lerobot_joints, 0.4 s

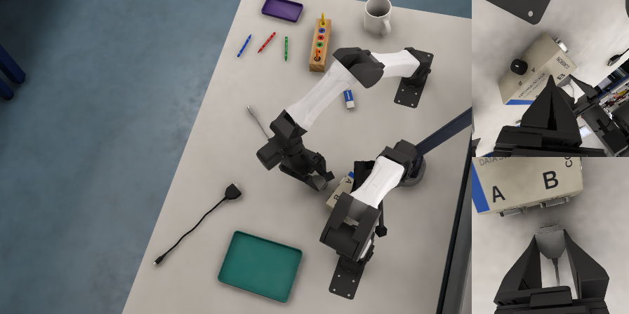R joints 58 48 64 72 71 75, 210 123 28, -32 12 -94, 30 95 2, 39. L joints 100 -16 137 65 125 33, 113 158 62, 57 -3 -82, 77 36 53, 0. Camera -32 731 1658, 28 -33 -90, -92 -37 -14
{"right_j1.pos": 58.0, "right_j2.pos": 47.9, "right_j3.pos": 64.0, "right_j4.pos": 72.3, "right_j5.pos": 70.6, "right_j6.pos": 74.8, "right_grip.pos": 52, "left_j1.pos": 100.4, "left_j2.pos": -16.0, "left_j3.pos": 136.7, "left_j4.pos": 64.7, "left_j5.pos": 124.7, "left_j6.pos": 32.9, "left_grip.pos": 0}

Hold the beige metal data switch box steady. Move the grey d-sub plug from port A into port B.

{"right_j1.pos": 59.3, "right_j2.pos": 48.3, "right_j3.pos": 63.0, "right_j4.pos": 72.8, "right_j5.pos": 70.6, "right_j6.pos": 75.7, "right_grip.pos": 39, "left_j1.pos": 100.2, "left_j2.pos": -15.8, "left_j3.pos": 137.3, "left_j4.pos": 64.1, "left_j5.pos": 124.5, "left_j6.pos": 32.9, "left_grip.pos": 0}
